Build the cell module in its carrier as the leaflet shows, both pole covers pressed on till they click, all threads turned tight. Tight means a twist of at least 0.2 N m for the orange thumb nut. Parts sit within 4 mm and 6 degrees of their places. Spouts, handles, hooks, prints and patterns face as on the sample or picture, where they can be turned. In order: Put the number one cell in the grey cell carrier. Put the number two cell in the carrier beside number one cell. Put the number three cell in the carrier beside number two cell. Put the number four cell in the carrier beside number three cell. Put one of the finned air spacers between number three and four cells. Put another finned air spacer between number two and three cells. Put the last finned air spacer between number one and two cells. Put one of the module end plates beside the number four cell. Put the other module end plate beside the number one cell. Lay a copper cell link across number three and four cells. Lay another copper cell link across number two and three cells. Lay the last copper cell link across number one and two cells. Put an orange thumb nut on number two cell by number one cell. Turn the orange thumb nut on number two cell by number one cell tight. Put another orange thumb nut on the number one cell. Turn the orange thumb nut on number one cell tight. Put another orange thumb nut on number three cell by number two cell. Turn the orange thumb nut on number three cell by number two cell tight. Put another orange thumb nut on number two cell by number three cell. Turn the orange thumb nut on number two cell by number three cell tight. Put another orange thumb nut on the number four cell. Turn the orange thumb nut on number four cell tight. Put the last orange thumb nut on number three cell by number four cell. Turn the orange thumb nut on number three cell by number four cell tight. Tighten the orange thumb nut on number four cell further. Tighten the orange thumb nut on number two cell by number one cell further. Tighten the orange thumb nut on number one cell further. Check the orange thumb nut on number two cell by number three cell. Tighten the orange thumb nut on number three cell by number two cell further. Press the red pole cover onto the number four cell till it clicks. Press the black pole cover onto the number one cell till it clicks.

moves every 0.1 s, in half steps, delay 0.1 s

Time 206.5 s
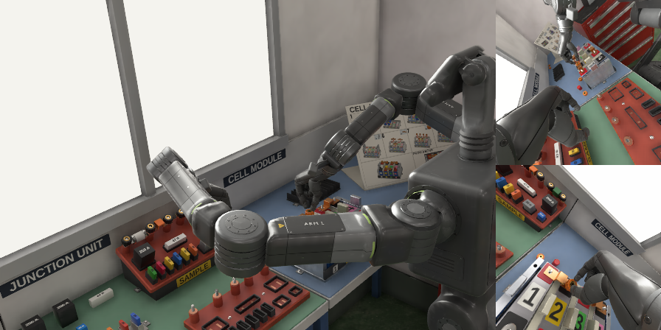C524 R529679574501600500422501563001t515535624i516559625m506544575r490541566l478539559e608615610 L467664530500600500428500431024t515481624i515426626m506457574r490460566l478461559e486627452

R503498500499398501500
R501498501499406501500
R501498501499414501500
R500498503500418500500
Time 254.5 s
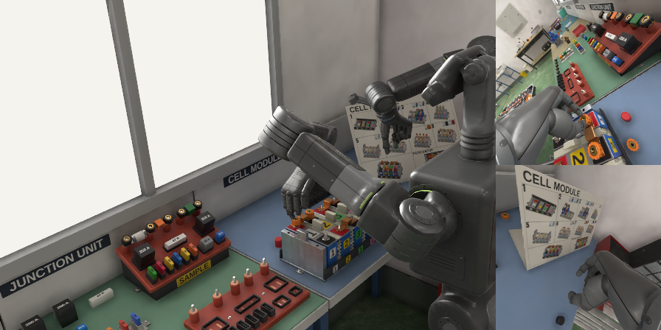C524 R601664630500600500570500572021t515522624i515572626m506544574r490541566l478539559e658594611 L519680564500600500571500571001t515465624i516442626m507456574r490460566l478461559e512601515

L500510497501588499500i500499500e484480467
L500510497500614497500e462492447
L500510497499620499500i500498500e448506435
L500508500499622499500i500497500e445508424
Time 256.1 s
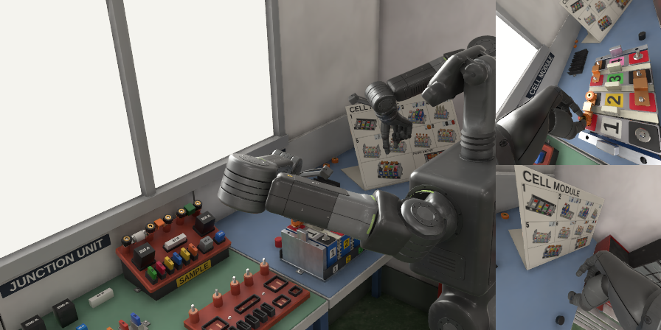C524 R601664629500600500570500572021t515522624i515572626m506544574r490541566l478539559e658594611 L519681564499600500481500402000t515464624i516442626m507456574r490460566l478461559e489609470

L501506496499578499500t500501500i499498501e479608511
L501506496499592499500t501501500e488604532
L501508496499604499500
L503508497499614499500
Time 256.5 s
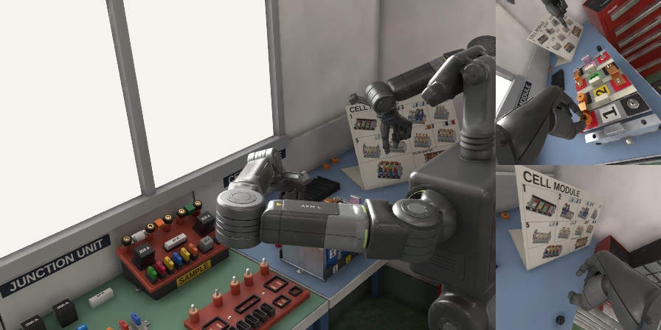C524 R601664629500600500570500572021t515522624i515572626m506544574r490541566l478539559e658594611 L518680564499600500435500424001t514465624i515441626m507456574r490460566l478461559e485628472

L504508496500620500500
L503508494500622500500i500500499e530512605
L500508494499622501500e538494607
L500506494499620501500e544486604
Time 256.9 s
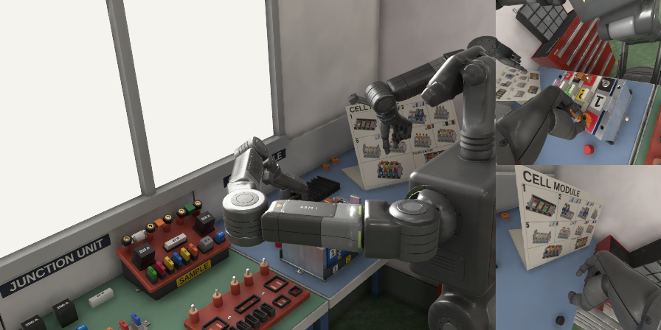C524 R601664630500600500570500572021t515522624i515572626m506544574r490541566l478539559e658594611 L519681564500600501400500493001t515465624i516441626m507456574r490460566l478461559e488635490

L500506494499622501500e547484594
L498506496499620501500e551460584
L497504497499620501500e555436571
L496504496500620503500i500501500e547446556
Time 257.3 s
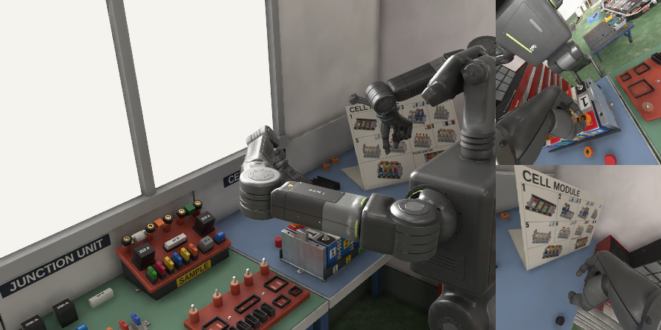C524 R601664630500600500570500572021t515522624i515572626m506544574r490541566l478539559e658594611 L519681564501600501427500569001t515465624i516441625m507456574r490460566l478461559e497630508

L496500496499598501500e533466532
L496494496499558501500
L496488496499500501500e506486505
L497490497501440501500i500501500e488496484
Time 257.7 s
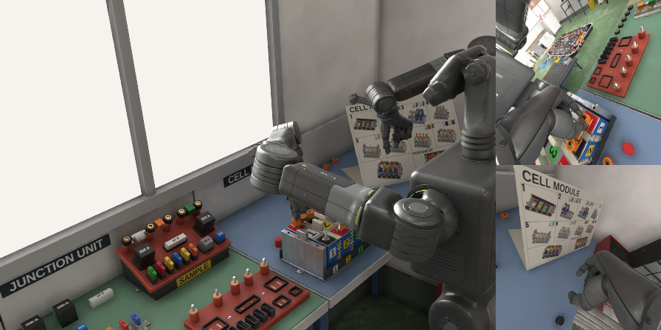C524 R601664630500600500570500572021t515522624i515572626m506544574r490541566l478539559e658594611 L519681564501600500483500599001t515465624i516441625m507456574r490460566l478461559e504622516

L500494497501400501500e474502466
L501498496500384500500
L500494497500380500500
L500500497501380499500
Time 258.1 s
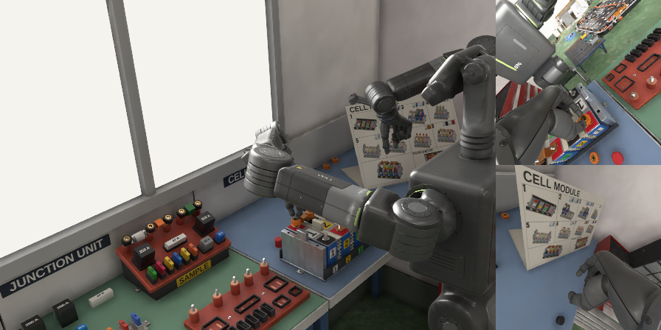C524 R601664630500600500569500572021t515522624i515572626m506544574r490541566l478539559e658593611 L518679564499600500433499575001t515465624i516442626m507456574r490460566l478461559e500622510

L500498497501380499500e451504408
L500498497501382499500e458490397
L501496496500382500500
L501496496501382501500e476472395
